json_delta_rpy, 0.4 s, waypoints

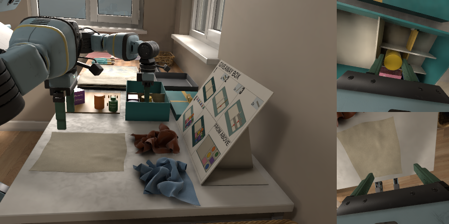R 402 -158 150, 0 0 -100, 0 -100 0, 110. L 647 286 57, 0 -1 -100, -2 -100 1, 49. Base. Camera 552 -887 444, 15 92 -35, 99 -14 7

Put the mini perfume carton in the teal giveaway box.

{"right": {"position": {"x": 0.1, "y": 0.1, "z": 0.0}}, "left": {"position": {"x": -0.3, "y": 0.4, "z": 12.9}}}
